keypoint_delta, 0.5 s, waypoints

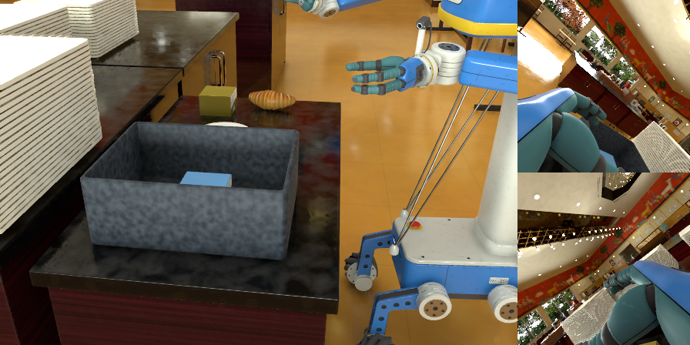R 93 222 1578, -14 -5 -99, -95 -26 15, 96, tips 15 -12 123, 21 106 124, 4 106 125. L 182 277 957, -100 4 3, 3 -1 100, 84, tips 15 3 124, 21 -95 125, 4 -97 125. Camera 518, 0 45 89, 100 0 0

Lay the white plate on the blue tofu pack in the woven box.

R500500500500500500500500499 L433482502576527573515540679t500477500i500523500m500523500
